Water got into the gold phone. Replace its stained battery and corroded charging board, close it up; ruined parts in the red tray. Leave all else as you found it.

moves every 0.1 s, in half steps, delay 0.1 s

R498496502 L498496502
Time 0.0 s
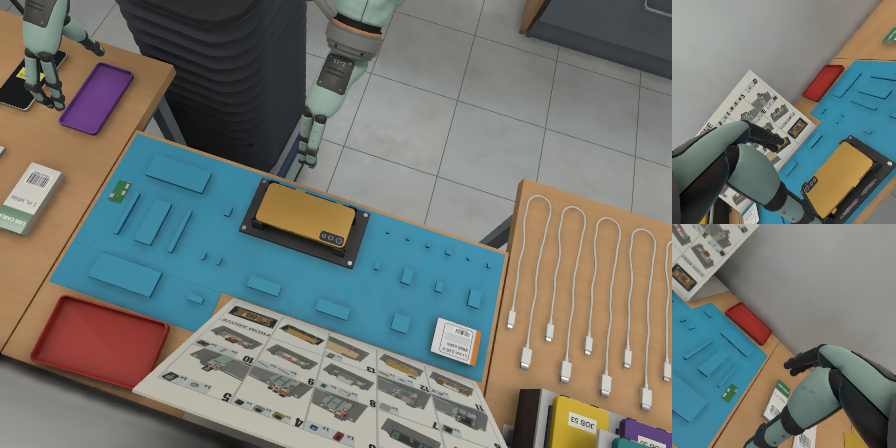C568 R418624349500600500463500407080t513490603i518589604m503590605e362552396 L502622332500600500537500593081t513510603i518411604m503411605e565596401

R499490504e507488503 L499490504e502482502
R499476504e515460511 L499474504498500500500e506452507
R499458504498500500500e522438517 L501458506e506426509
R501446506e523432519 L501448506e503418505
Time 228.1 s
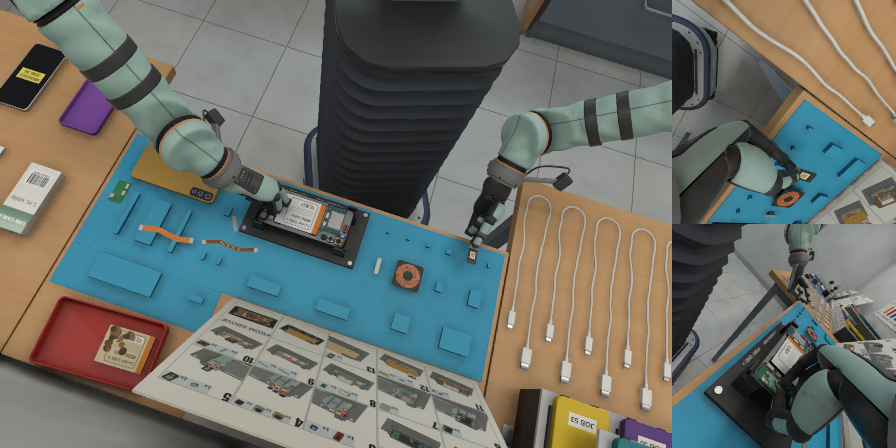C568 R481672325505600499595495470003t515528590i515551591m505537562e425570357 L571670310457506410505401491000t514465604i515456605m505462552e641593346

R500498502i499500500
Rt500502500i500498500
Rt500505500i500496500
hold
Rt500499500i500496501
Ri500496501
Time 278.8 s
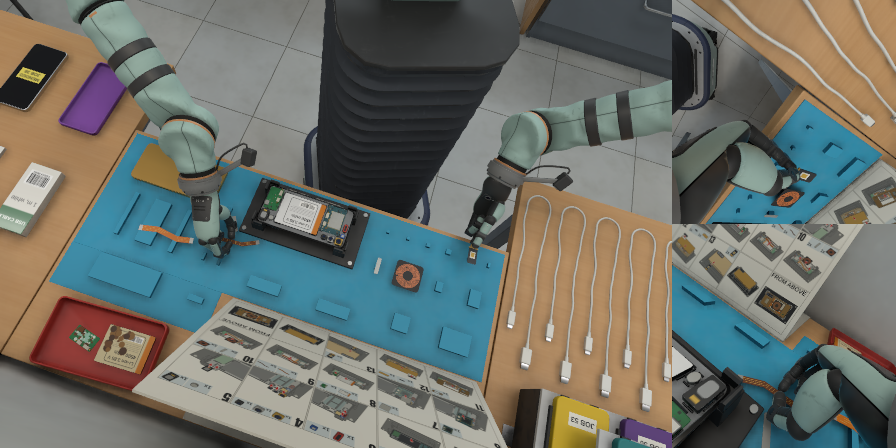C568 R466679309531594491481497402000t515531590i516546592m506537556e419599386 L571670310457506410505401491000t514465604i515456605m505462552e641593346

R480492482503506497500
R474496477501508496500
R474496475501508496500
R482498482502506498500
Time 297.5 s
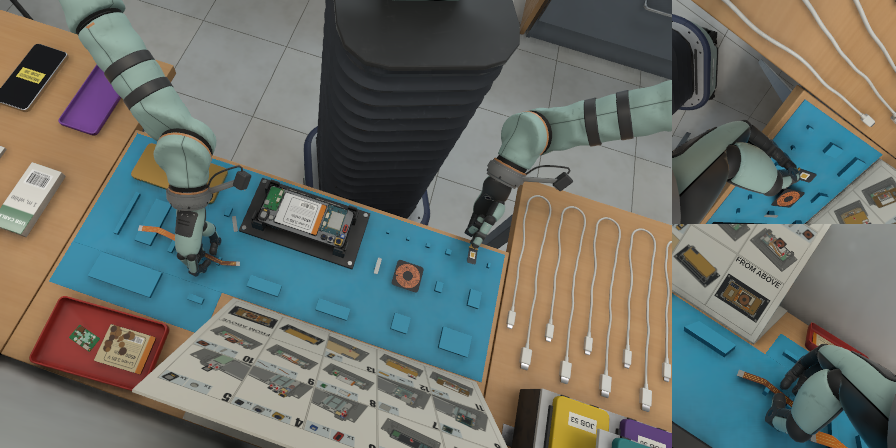C568 R459679301523596486465495406002t515529590i515550592m505537562e420600382 L571670310457506410505401491000t514465604i515456605m505462552e641593346

R500496502499502504500
hold
R502498502500500502500
hold
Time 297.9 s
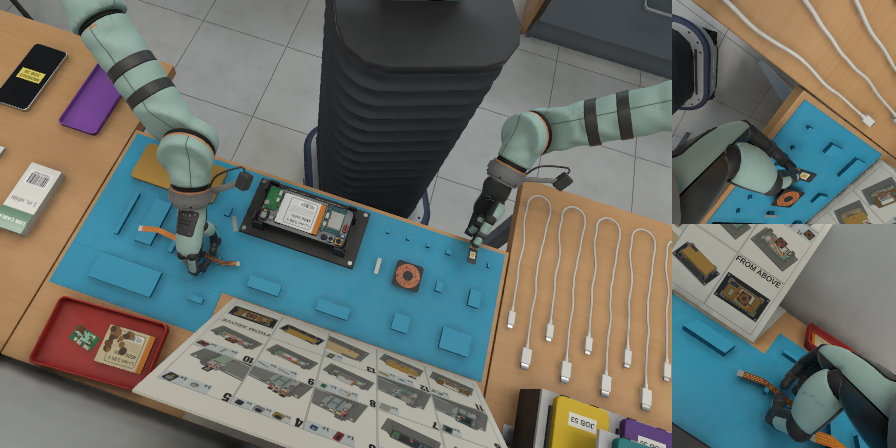C568 R458679301521597486465494407002t515529590i515550592m505537562e421601382 L571670310457506410505401491000t514465604i515456605m505462552e641593346

R502496502500500502500
R502496502498500502500
R502496502498500502500
hold
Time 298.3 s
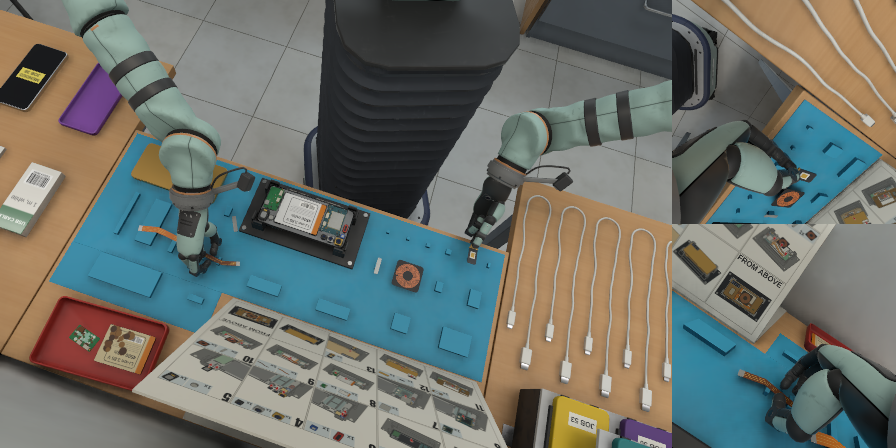C568 R459679301520597485465493407002t515529590i515550592m505537562e421601382 L571670310457506410505401491000t514465604i515456605m505462552e641593346

R500498502500500502500
R500498502501500504500
hold
R502496502498502502500
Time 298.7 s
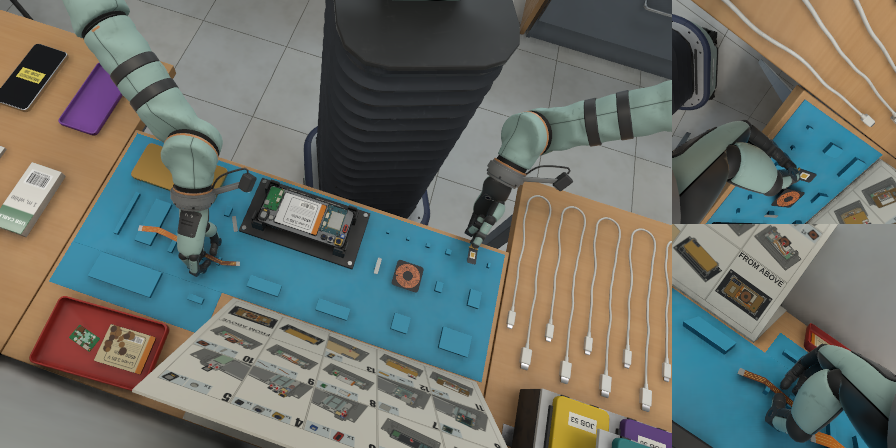C568 R458680301518597486465493407002t515529590i515550592m505537562e421601382 L571670310457506410505401491000t514465604i515456605m505462552e641593346

hold
R503496503500500502500
R503498503501500504500
hold
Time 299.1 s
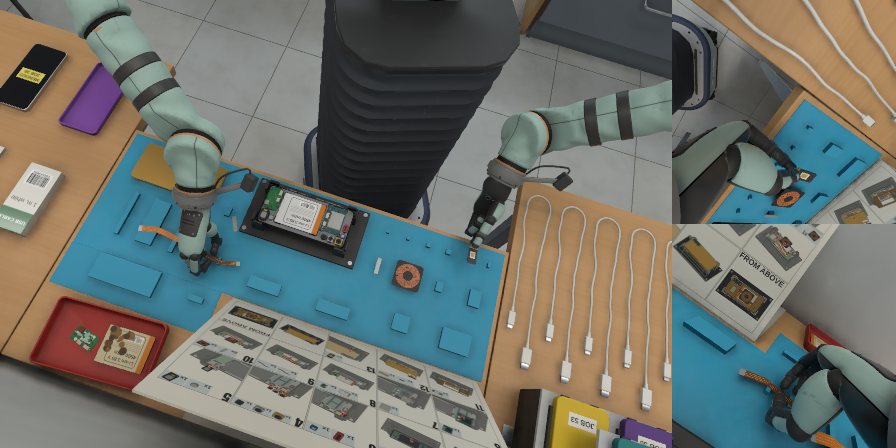C568 R459680302516598485464492407002t515529590i515550592m505537562e421602382 L571670310457506410505401491000t514465604i515456605m505462552e641593346

R500496500498500502500
R500496500498500502500
hold
R502496502500500502500
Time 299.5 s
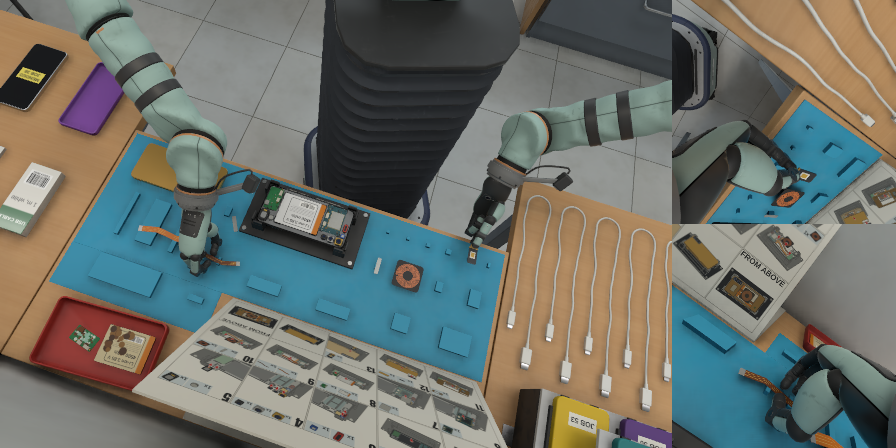C568 R458680301515598485464491407002t515529590i515550592m505537562e421602382 L571670310457506410505401491000t514465604i515456605m505462552e641593346

R502496502501500504500
hold
R502498502498500502500
hold
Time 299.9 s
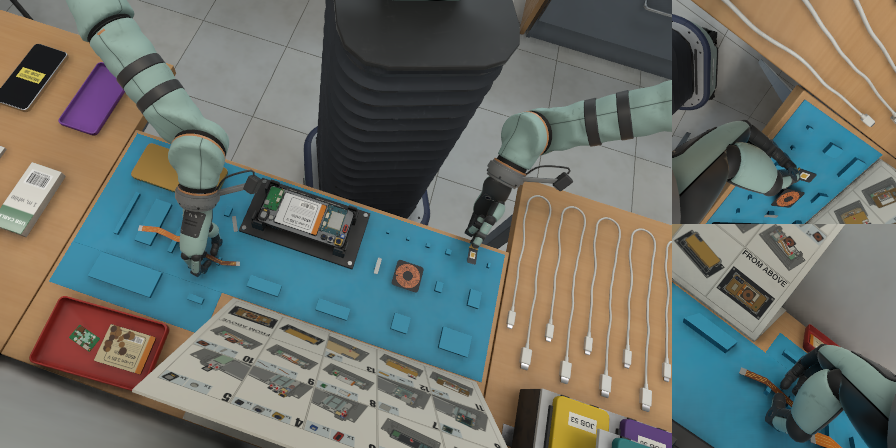C568 R459680301512598485464490407002t515529590i515550592m505537562e422603382 L571670310457506410505401491000t514465604i515456605m505462552e641593346

R500496502500502502500
R500496502501502504500
hold
R502496502498500502500
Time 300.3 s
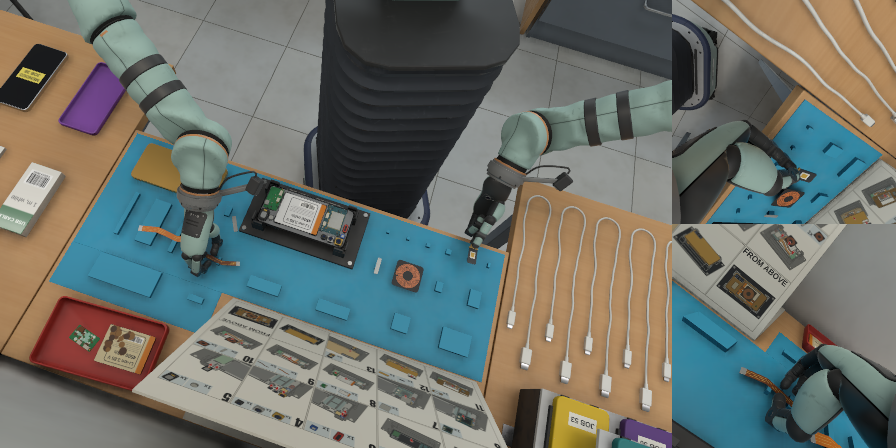C568 R458680301511598485464490407002t515529590i515550592m505537562e422603381 L571670310457506410505401491000t514465604i515456605m505462552e641593346

hold
R502498502500500502500
R500498502500500502500
R500496502498500502500
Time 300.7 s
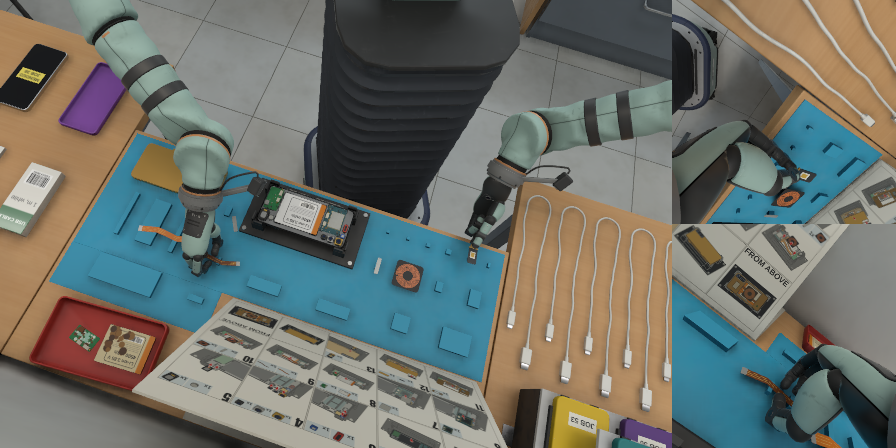C568 R459680301509598485464489407002t515529590i515550592m505537562e422604381 L571670310457506410505401491000t514465604i515456605m505462552e641593346

hold
hold
R502498502502500500500
hold
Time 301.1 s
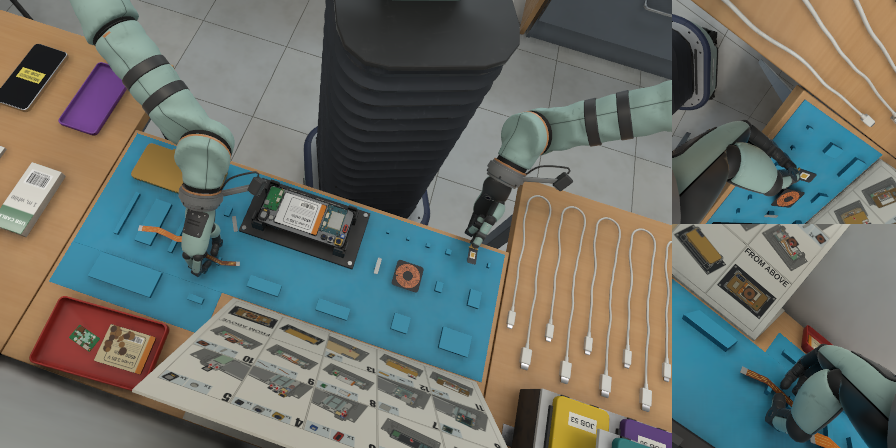C568 R459680301509598485464489407002t515529590i515550592m505537562e422604381 L571670310457506410505401491000t514465604i515456605m505462552e641593346

hold
R500494502502500500500
hold
R500496502502500500500
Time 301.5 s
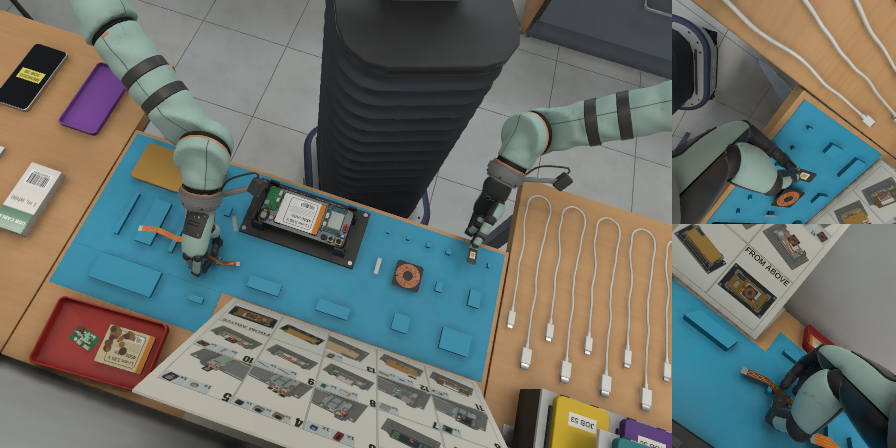C568 R459680301509599486464490407002t515529590i515550592m505537562e422603381 L571670310457506410505401491000t514465604i515456605m505462552e641593346

hold
R502496502502500500500
hold
R500496502502498500500
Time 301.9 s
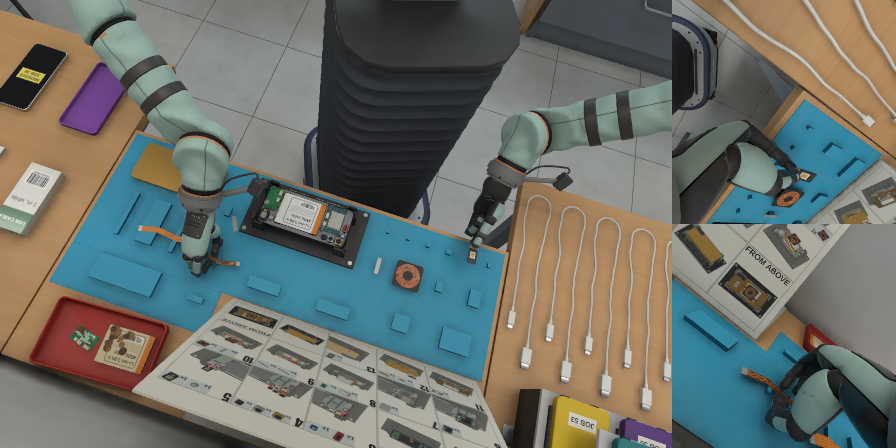C568 R459680301509599488464492407002t515529590i515550592m505537562e422603380 L571670310457506410505401491000t514465604i515456605m505462552e641593346

hold
R500496502502500500500
hold
R502496502502500500500
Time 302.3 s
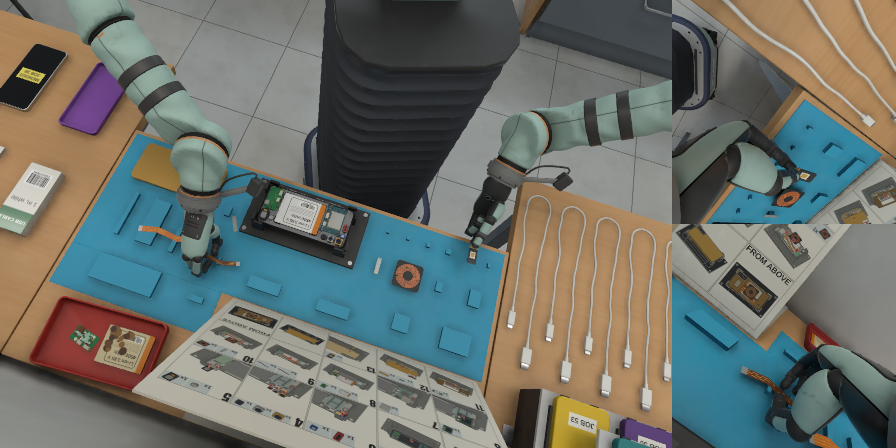C568 R459680301510599489464493407002t515529590i515550592m505537562e422602380 L571670310457506410505401491000t514465604i515456605m505462552e641593346

hold
R500496502502500500500
hold
R500496502502500500500
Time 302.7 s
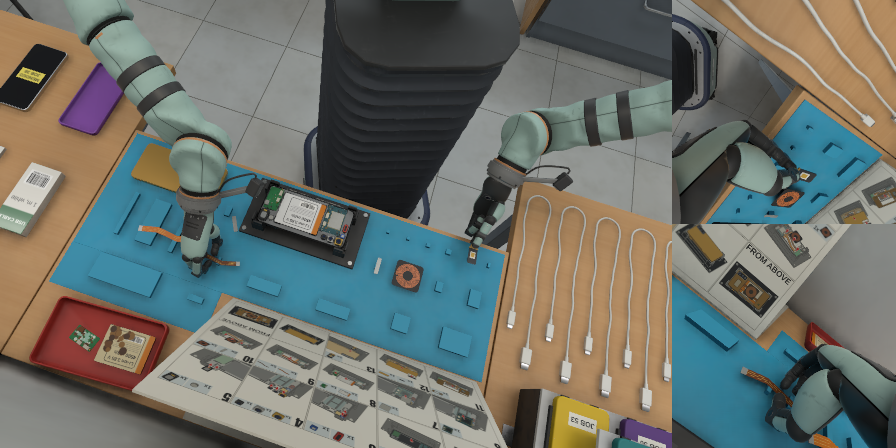C568 R459680301510599491464495407002t515529590i515550592m505537562e422602379 L571670310457506410505401491000t514465604i515456605m505462552e641593346

hold
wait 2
Rt500504500i501495500
hold
Rt500504500i501495500
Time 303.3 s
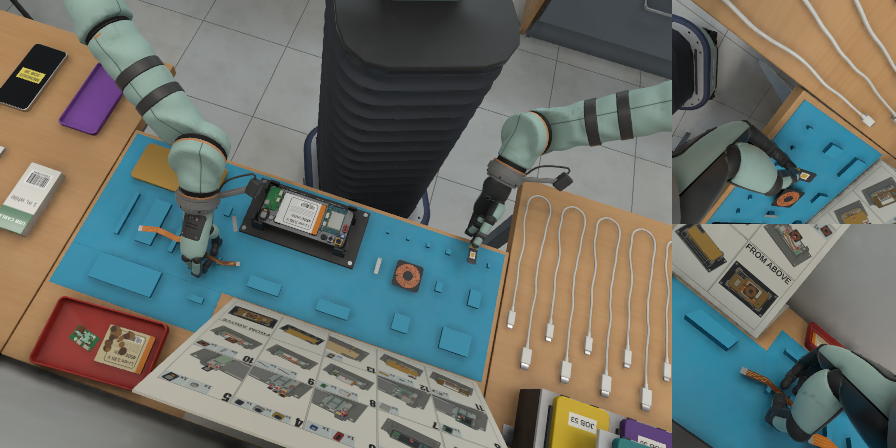C568 R459680301511599491464496407000t515531590i515548592m505537562e422601379 L571670310457506410505401491000t514465604i515456605m505462552e641593346

Rt500499500i500499499
Rm500500499
Rm500500498
Rt500501500i500499500
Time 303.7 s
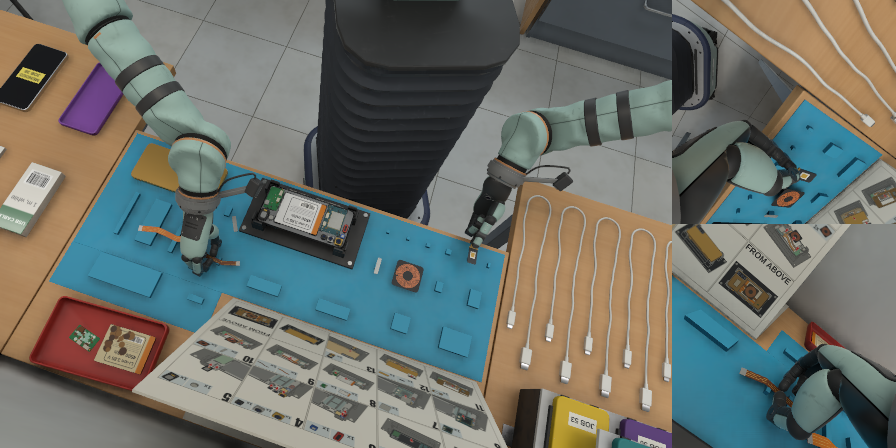C568 R459680301511599491464496407000t515531590i516546591m505537562e422601379 L572670310457506410505401491000t514465604i515456605m505462552e641593346

hold
hold
Rm500500499
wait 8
R502496502
R502494502
hold
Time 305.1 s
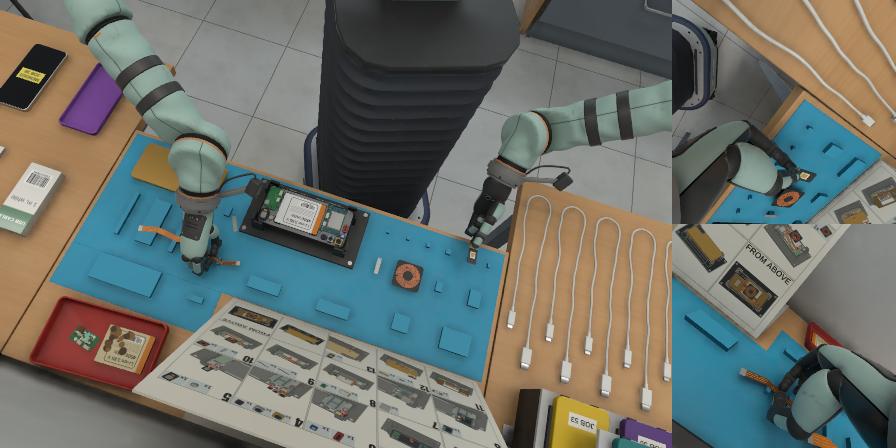C568 R459679301511599491464496407000t515531590i516546592m505537560e422601379 L571670310457506410505401491000t514465604i515456605m505462552e641593346

R500494502
hold
hold
Rm500500501
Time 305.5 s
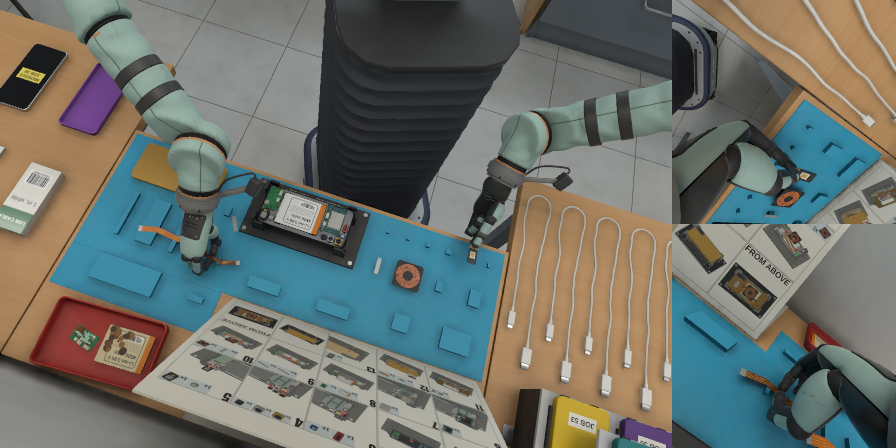C568 R459679301511599491464496407000t515531590i516546592m505537561e422601379 L571670310457506410505401491000t514465604i515456605m505462552e641593346

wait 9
R502494502
hold
R500496502
hold
hold
R505492505
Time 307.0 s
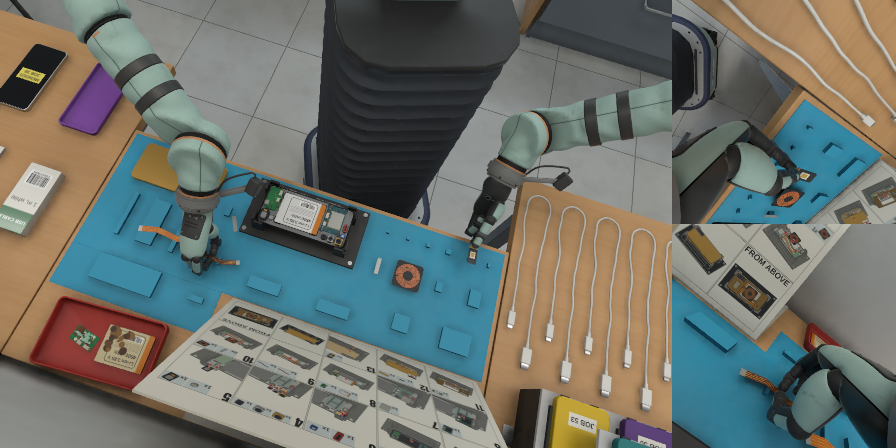C568 R459679301511599491464496407000t515531590i516546592m505537561e422601379 L571670310457506410505401491000t514465604i515456605m505462552e641593346

R508486508500502500500
R513480511500504500500
R515476513500506500500
R518472514498506500500
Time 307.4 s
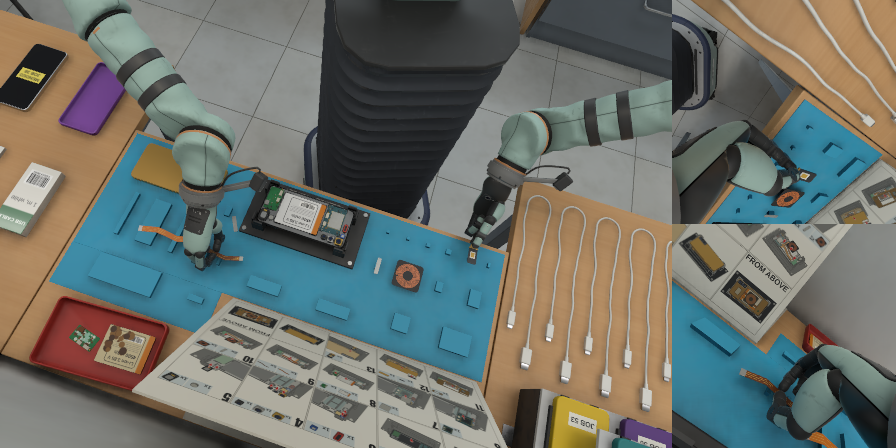C568 R461675303511599491462496408000t515531590i516546592m505537561e421600380 L571670310457506410505401491000t514465604i515456605m505462552e641593346

R520472518498508500500
R525474519500508500500
R529476520500508500500e502504498
R535480521498510500500
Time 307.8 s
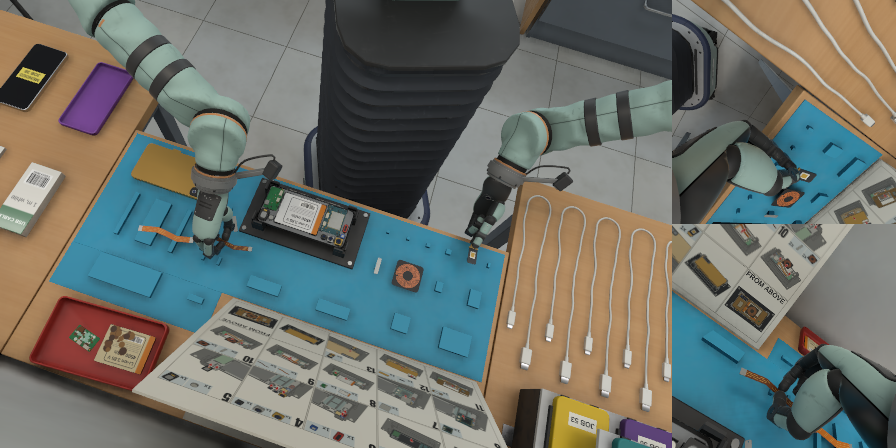C568 R466670307510599490456495410000t515532590i516546592m505537561e421601381 L571670310457506410505401491000t514465604i515456605m505462552e641593346

R540486522498510500500
R544494523498510500500i500499500
R547498524498512500500
R548498524498512500500
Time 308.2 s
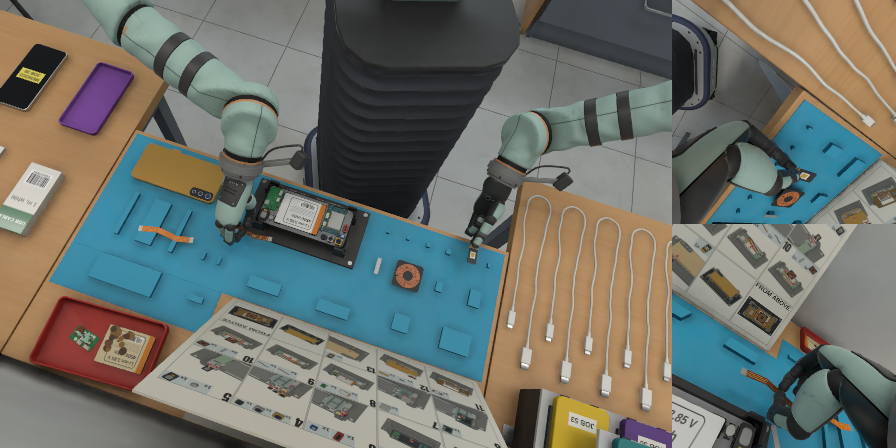C568 R475669312509599487449494414000t515532590i516545592m505537561e425609381 L572670310457506410505401491000t514465604i515456605m505462552e641593346

R548498524500510500500e532544497
R548498524500510500500e534544496
R548498524498512500500e539550501
R546498522498510500500
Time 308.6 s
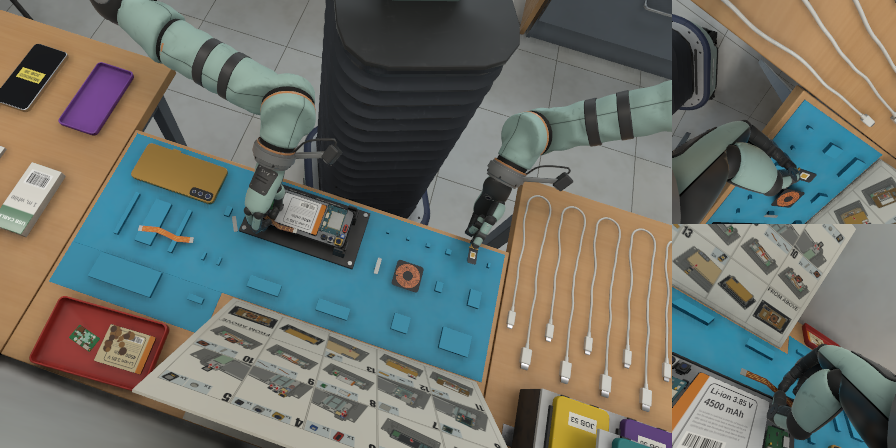C568 R486669317508599486442493419000t515532590i516545592m505537561e433619382 L572670310457506410505401491000t514465604i515456605m505462552e641593346

R542498521498508500500
R537502518498506500500
R530504516500504500500
R521504512
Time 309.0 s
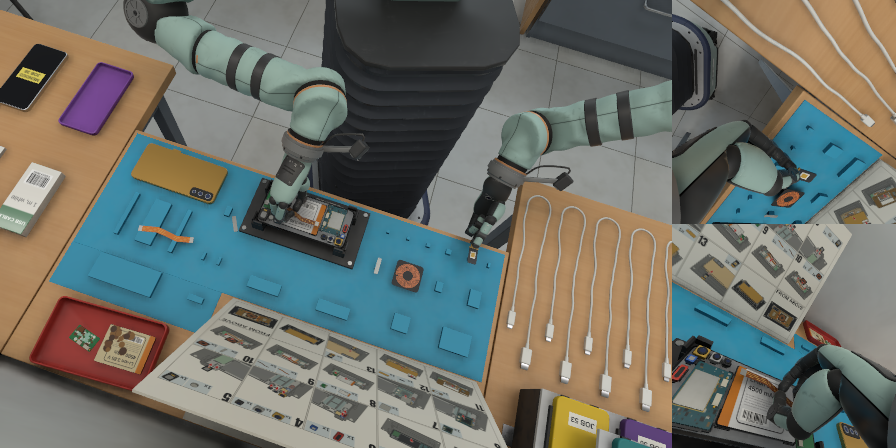C568 R494670321507599485438492422000t515532590i516545592m505537561e441628384 L572670310457506410505401491000t514465604i515456605m505462552e641593346

R514502509
R508500506
hold
hold
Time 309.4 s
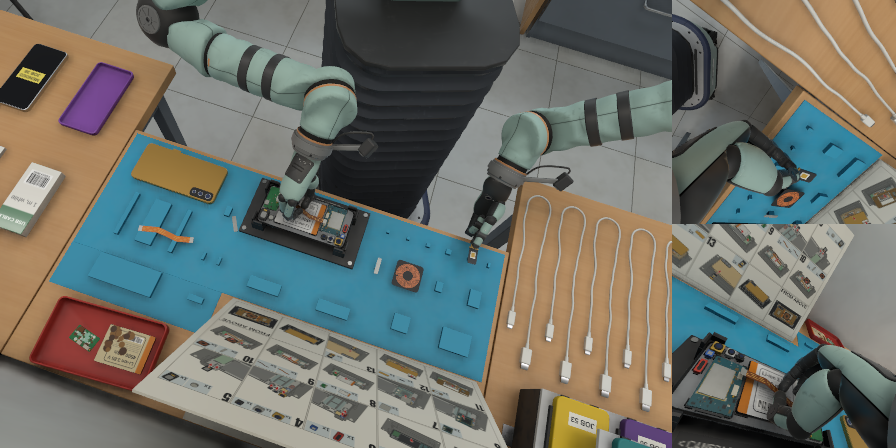C568 R496670322507599485438492422000t515532590i516545592m505537561e442629384 L572670310457506410505401491000t514465604i515456605m505462552e641593346

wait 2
Rt500505497i501495497
R500500502502500502500t501512493i502488492m500500498
Rt502513493i503488492m500500497
R500498500502500500500t501513493i502489492
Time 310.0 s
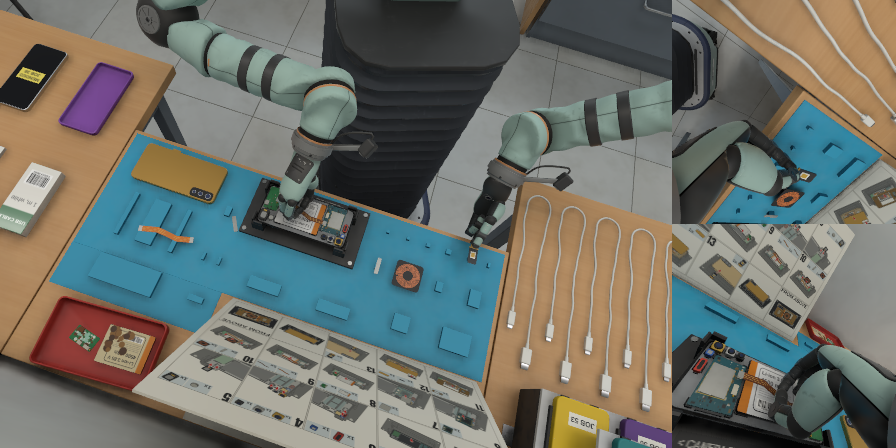C568 R496671322507599486438493422000t515534589i517543590m505537560e443629384 L572670310457506410505401491000t514465604i515456605m505462552e641593346

Rt501510495i501491495m500500497
R500496502t501506497i501495498
Rt500501499i500499500m500500497
Rt500500499i499500500
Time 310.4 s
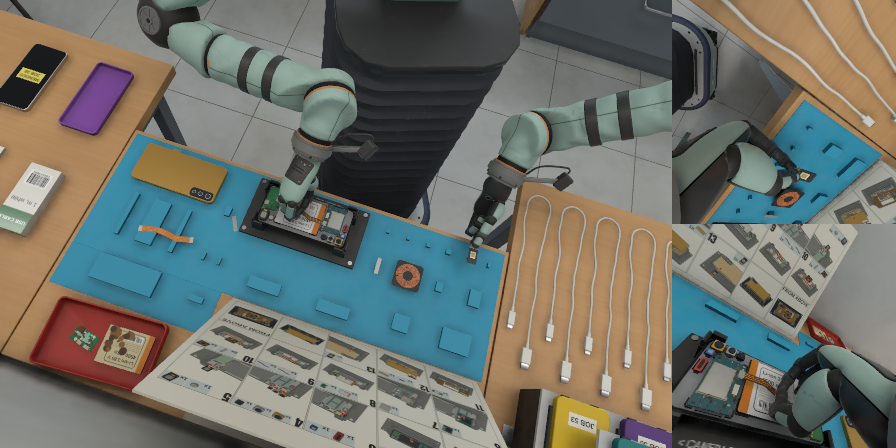C568 R496671322507599487438494422000t515534590i517542591m505537556e443629384 L572670310457506410505401491000t514465604i515456605m505462552e641593346

R500498500502500500500
Rm500500501
R500496502504500501500
R500498502504500501500m500500502
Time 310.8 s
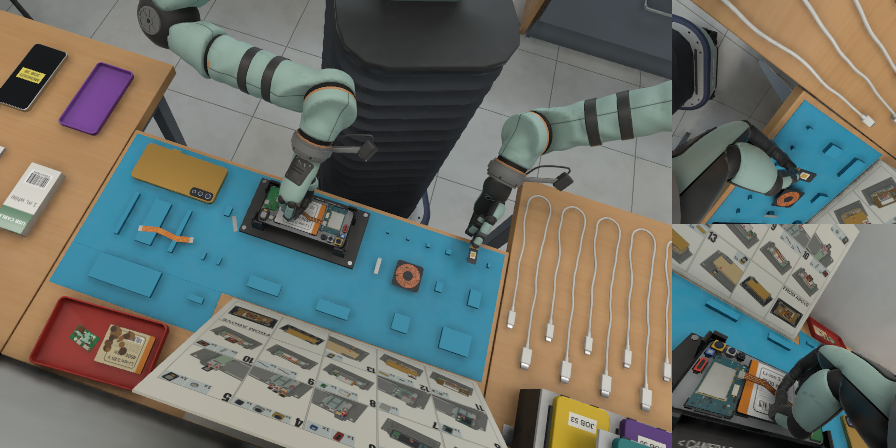C568 R496671322507599488438495422000t515533589i516543591m505537555e443629384 L572670310457506410505401491000t514465604i515456605m505462552e641593346

R502500500504500499500t500501500
R502500502504500499500
R500502502
R498504502
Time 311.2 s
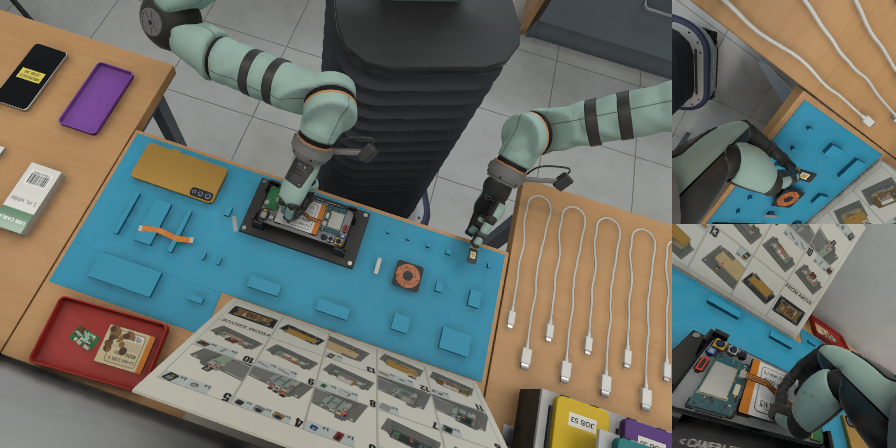C568 R496671322507599491438498422000t515533590i516543591m506537557e444630383 L572670310457506410505401491000t514465604i515456605m505462552e641593346

R500504502t500503499i500498499
R500508502t501511494i502491494
R500510502t503518489i504484488
R498512502t504520487i505482486m500500498
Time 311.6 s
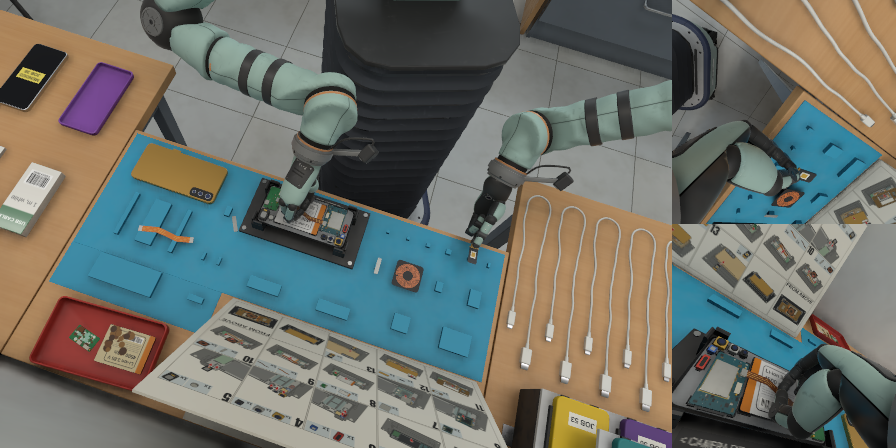C568 R496672322507599491438497422000t515534589i516543590m506537557e444630383 L572670310457506410505401491000t514465604i515456605m505462552e641593346

R498512502i504483487
Rm500500498
R498504500m500501498
R498496500
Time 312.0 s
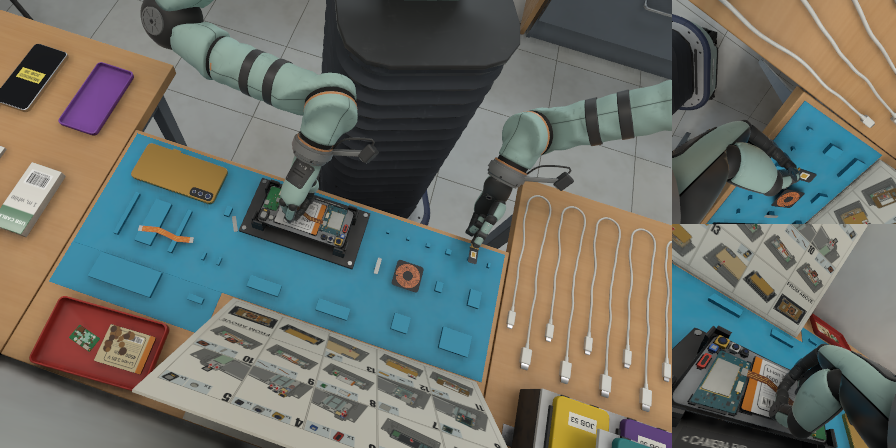C568 R496672322507599491438497422000t515535589i516542590m506537554e444630383 L572670310457506410505401491000t514465604i515456605m505462552e641593346

R498488500i504483487
R498482502m500500499
R501484504t504519486i504482486
R501490504t504520485i504482485
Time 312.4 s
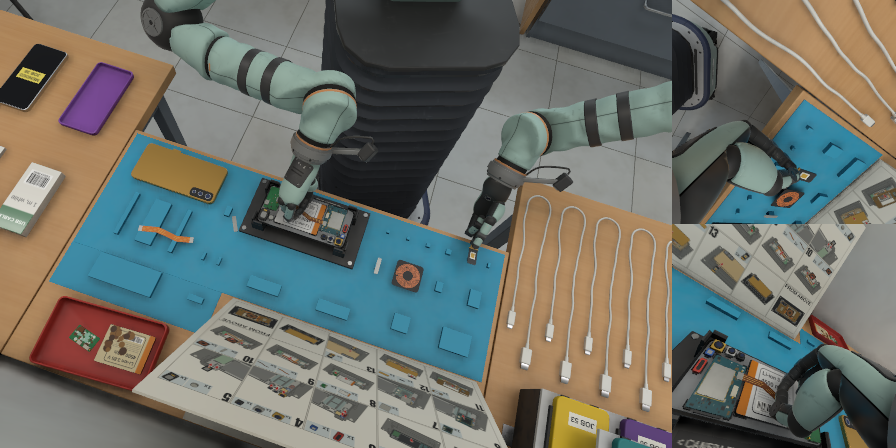C568 R496670322507599491438498422000t514535590i516542591m506538553e444630384 L572670310457506410505401491000t514465604i515456605m505462552e641593346

hold
hold
hold
Rt504518487i504484487m500501498
R498492500t503515489i503486489
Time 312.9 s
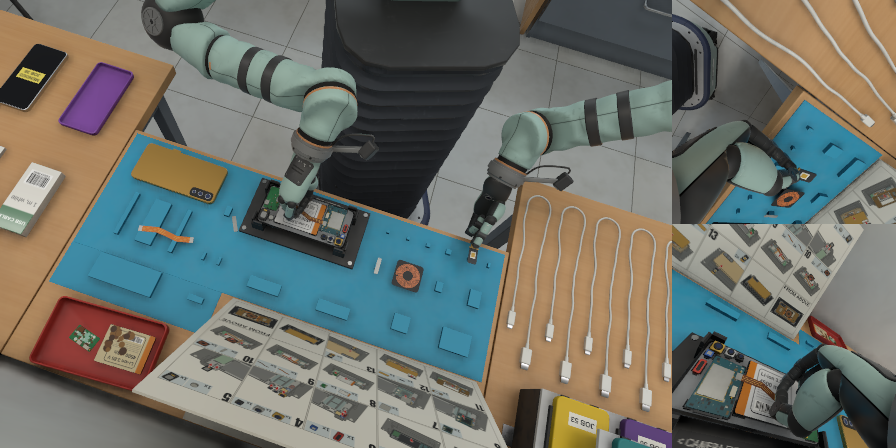C568 R496669322507599491438497422000t514535590i516542591m506538553e444630384 L572670310457506410505401491000t514465604i515456605m505462552e641593346

R490478500t502508493i502493493m500499502e488490494
R473468498500496500500t500497498i500505499m500498506
R443474492500492500500t500491500i499511501m500498510
R415486488500490500500t500491501i499511502
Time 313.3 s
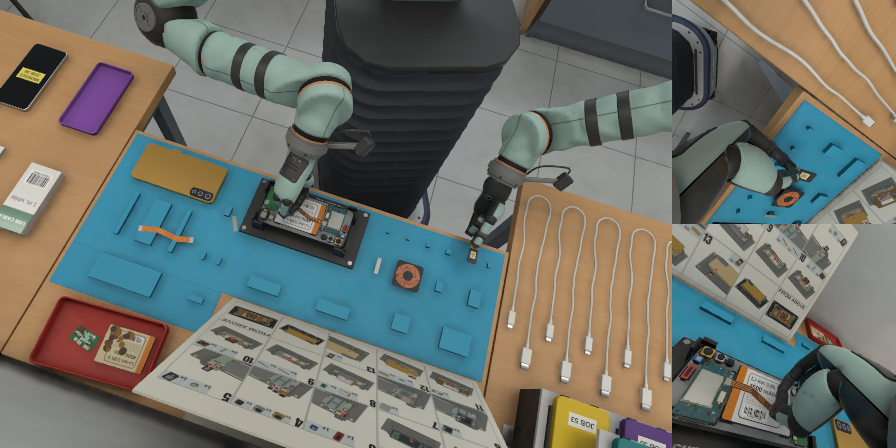C568 R491665321507599491439497420000t515534588i516544590m506536555e437624384 L572670310457506410505401491000t514465604i515456605m505462552e641593346

R402492485498488500500i499507502m500500505e415404513
R396496484498486498500e422392516
R396496484498486498500t500500501e435394521
R396496484498486498500i500499500
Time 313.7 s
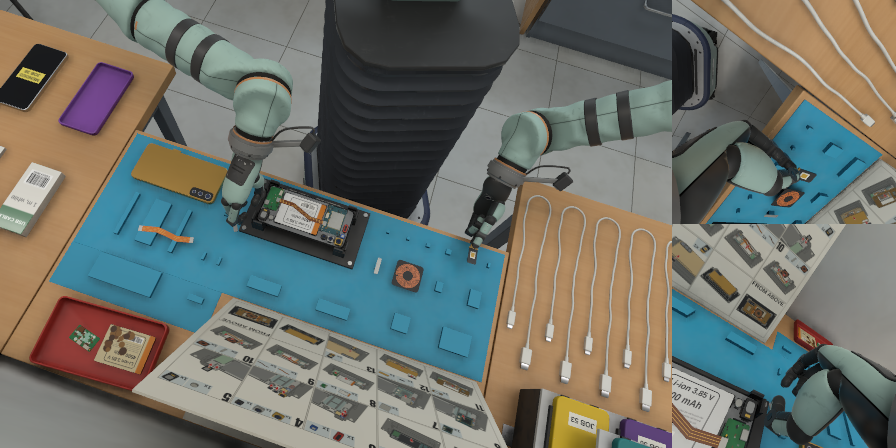C568 R469664317508599491447497415006t515526590i515553592m506536562e420602388 L571670310457506410505401491000t514465604i515456605m505462552e641593346

R398496484500486498500
R402498483500488498500
R411504485498490498500
R428514490498490500500t500501500i500499500
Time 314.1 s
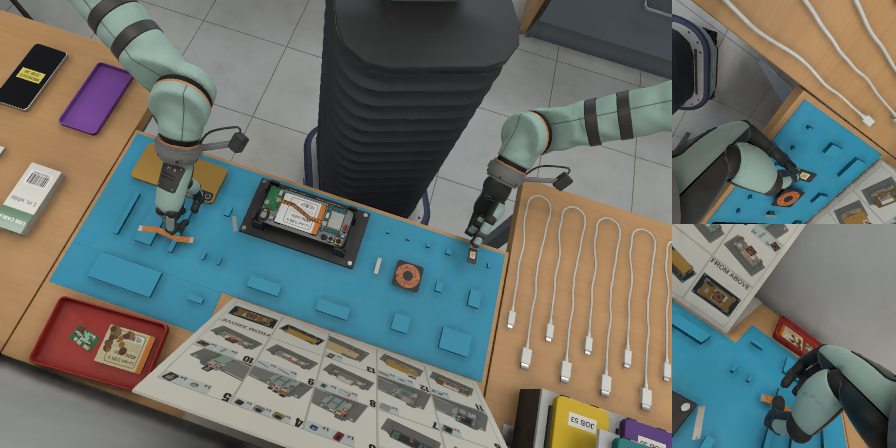C568 R446665313510599492456497410005t514526591i515552592m506536562e414585391 L571670310457506410505401491000t514465604i515456605m505462552e641593346

R460532495
R484546500
R494546501
R498536502e508528498
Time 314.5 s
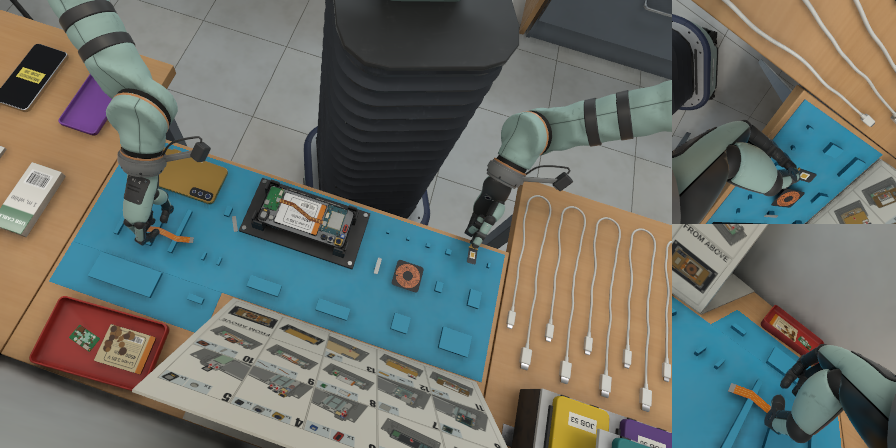C568 R438672312510599492459497409004t515527591i515552592m506536562e414588392 L571670310457506410505401491000t514465604i515456605m505462552e641593346

R502516502
R502502502
hold
hold
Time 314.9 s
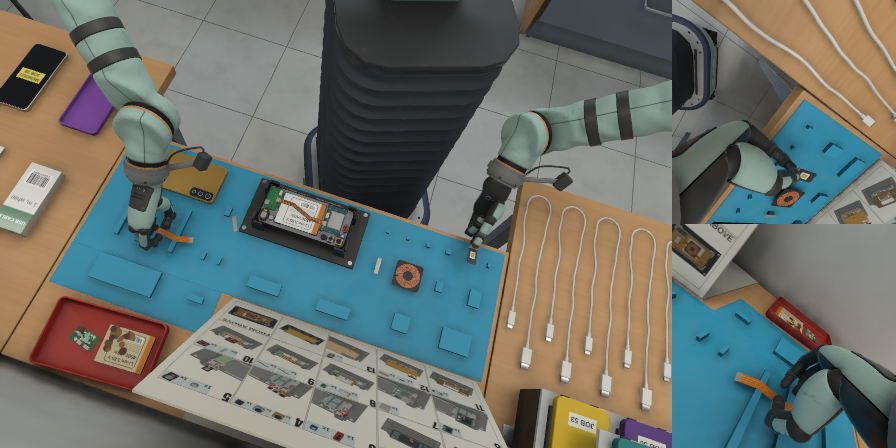C568 R438677312510599492459496409004t515527591i515551592m506536562e415592392 L571670310457506410505401491000t514465604i515456605m505462552e641593346

hold
R503502503500496498500
R503508503498494498500
R502508502
R502504502
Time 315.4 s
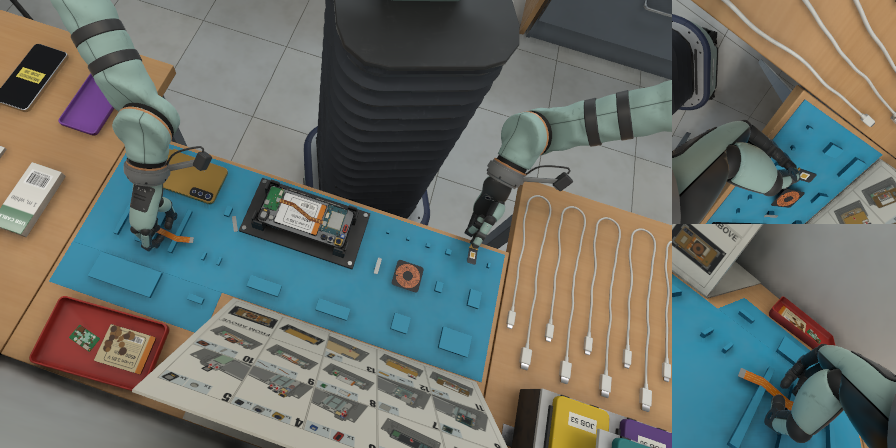C568 R438679312511599491462496408004t515527591i515551592m506536562e416593392 L571670310457506410505401491000t514465604i515456605m505462552e641593346

hold
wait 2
Rt500504500i500495500
R500498502
Rt500504500i500495500
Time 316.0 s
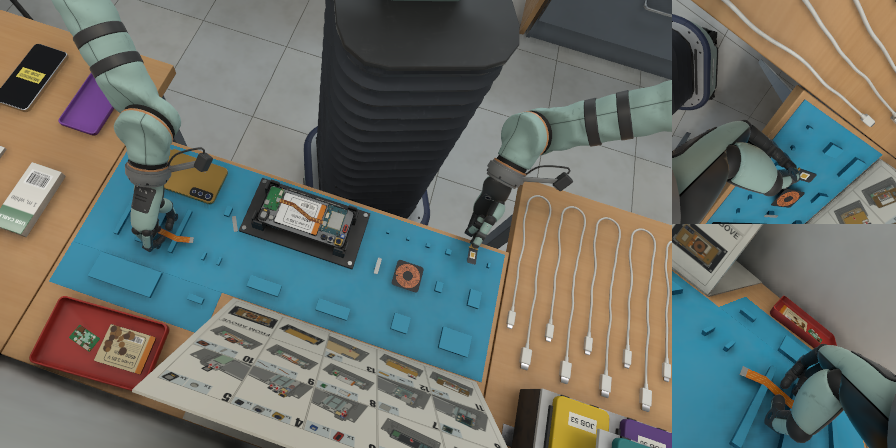C568 R438679312511599491462496408001t515529591i515549592m506536562e416594392 L571670310457506410505401491000t514465604i515456605m505462552e641593346

Rt500499500i500499500
Rt500499499i500499499
Rm500500499
Rt500501499i500498499
Rm500500498
hold
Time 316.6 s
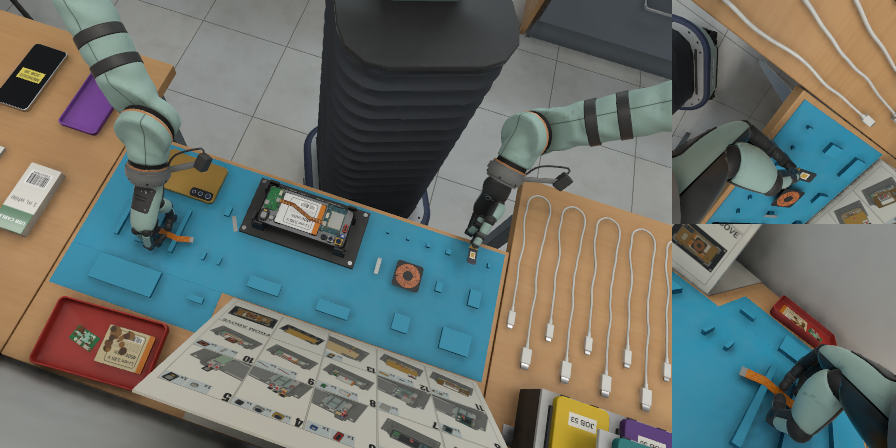C568 R438680312511599491462496408000t515529590i515547592m506536561e416594392 L571670310457506410505401491000t514465604i515456605m505462552e641593346

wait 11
R500496502
R500494502
hold
R502494502
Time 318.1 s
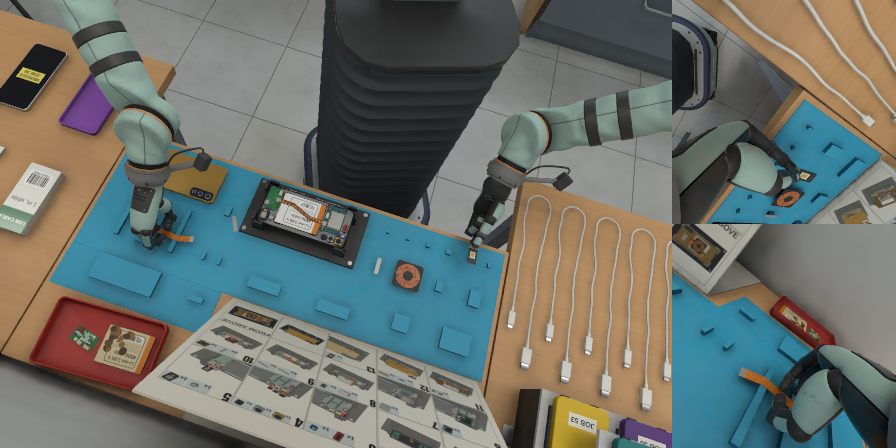C568 R438679312511599491462496408000t515529590i516546592m506536560e416594392 L571670310457506410505401491000t514465604i515456605m505462552e641593346

hold
R502494502
R500494502
R500494502m500500501
hold
